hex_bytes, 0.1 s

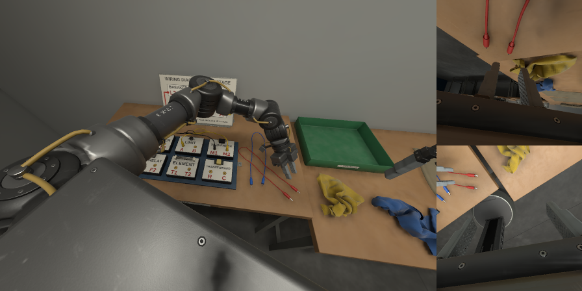R 449 303 123, 0 100 0, 88 0 -47, 110. L 308 561 280, 44 75 -50, 75 1 67, 30. Base. Head 28 53. Camera 643, 0 79 61, 100 0 0

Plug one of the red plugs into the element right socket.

80080080080080080000082A80186680D7C4804B90800800800800800
